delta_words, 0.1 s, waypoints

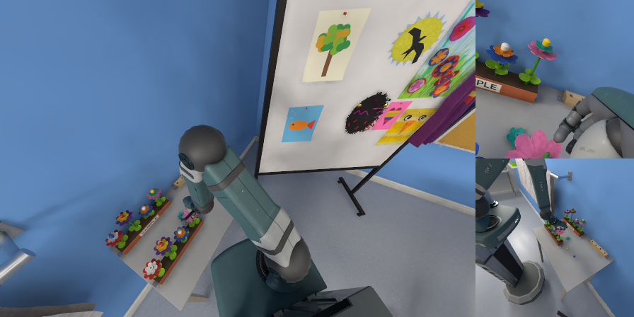R -245 783 338, -17 98 -14, -60 1 80, 11, tips 18 28 106, 17 66 108, 6 43 73. Base. Camera 962, 0 74 67, 100 0 0

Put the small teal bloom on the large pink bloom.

R left 38 up 16 away 12 tipaway 0 open 1t500500501i500500500m500500500 B501500500
